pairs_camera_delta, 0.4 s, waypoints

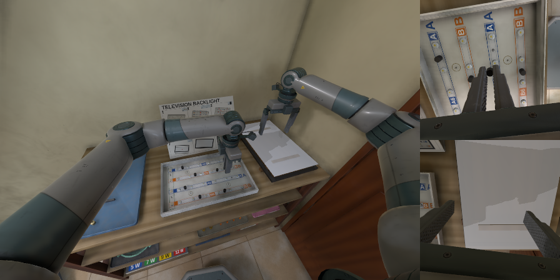R 327 -46 717, 0 75 66, 99 -9 10, 128. L 79 137 661, -1 76 65, 25 63 -73, 12. Base. Camera 611, 0 -75 -66

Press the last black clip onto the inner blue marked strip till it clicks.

R: position x=-1 y=+0 z=+0 rotation rx=+0.1 ry=+0.1 rz=+0.0 | L: position x=+30 y=+22 z=+13 rotation rx=+0.5 ry=+0.3 rz=-0.2 grip=-12 | base forward=+0 left=+1 turn_left=+0.0
